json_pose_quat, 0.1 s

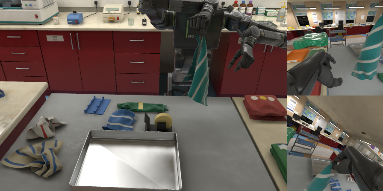R 511 -59 1197, 57 -16 -81, 69 -44 57, 0, tips 15 42 125, 18 53 126, 7 45 63, -10 43 56, -22 42 51. L 463 125 1030, 25 -56 -79, -97 -15 -21, 36, tips 15 -12 124, 15 -81 125, 6 -43 74, -10 -40 66, -22 -39 60. Base. Camera 1579 -262 1520, -86 -4 -51, -5 100 0
{"right": {"position": [0.511, -0.059, 1.197], "rotation": [0.224, 0.821, 0.478, 0.216], "gripper": 0.000, "thumb": [0.015, 0.042, 0.125], "index": [0.018, 0.053, 0.126], "middle": [0.007, 0.045, 0.063], "ring": [-0.010, 0.043, 0.056], "little": [-0.022, 0.042, 0.051]}, "left": {"position": [0.463, 0.125, 1.030], "rotation": [0.127, 0.695, -0.641, 0.301], "gripper": 0.036, "thumb": [0.015, -0.012, 0.124], "index": [0.015, -0.081, 0.125], "middle": [0.006, -0.043, 0.074], "ring": [-0.010, -0.040, 0.066], "little": [-0.022, -0.039, 0.060]}, "base": [0.000, 0.000, 0.000]}

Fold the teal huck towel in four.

{"right": {"position": [0.509, -0.060, 1.197], "rotation": [0.215, 0.801, 0.511, 0.227], "thumb": [0.017, 0.058, 0.119], "index": [0.020, 0.036, 0.119], "ring": [-0.011, 0.042, 0.056]}, "left": {"position": [0.465, 0.122, 1.030], "rotation": [0.143, 0.690, -0.638, 0.309], "gripper": 0.035, "thumb": [0.015, -0.013, 0.124], "middle": [0.006, -0.044, 0.074], "little": [-0.021, -0.039, 0.060]}}
